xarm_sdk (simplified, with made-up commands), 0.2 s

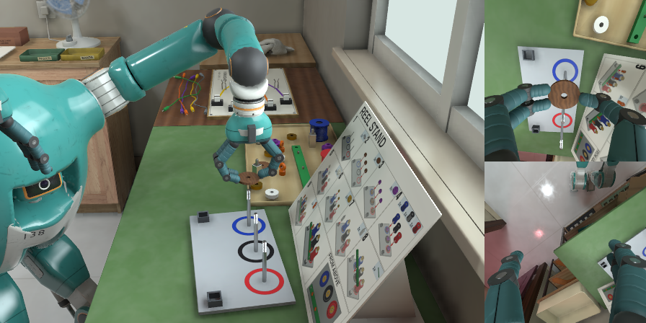R 379 -223 280, 0 0 -100, 0 100 0, 126, tips 0 -75 146, 12 74 147, -12 74 147. L 532 203 128, -1 0 -100, 75 66 -1, 38, tips 0 27 130, 12 -28 131, -12 -27 131. Base. Camera 1009 -551 628, -49 74 -46, 84 54 -2
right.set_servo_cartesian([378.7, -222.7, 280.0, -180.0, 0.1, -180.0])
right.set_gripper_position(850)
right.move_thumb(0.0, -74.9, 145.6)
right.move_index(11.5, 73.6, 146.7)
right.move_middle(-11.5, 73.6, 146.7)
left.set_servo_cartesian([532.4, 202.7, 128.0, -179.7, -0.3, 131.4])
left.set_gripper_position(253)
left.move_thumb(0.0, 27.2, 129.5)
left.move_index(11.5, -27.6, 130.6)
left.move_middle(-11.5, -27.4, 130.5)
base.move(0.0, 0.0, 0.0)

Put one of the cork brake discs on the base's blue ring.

left.set_servo_cartesian([531.4, 203.2, 124.0, -180.1, 0.0, 131.4])
left.set_gripper_position(153)
left.move_thumb(0.0, 24.1, 128.1)
left.move_index(11.5, -24.5, 130.0)
left.move_middle(-11.5, -24.6, 129.6)
base.move(-0.1, 0.0, 0.0)
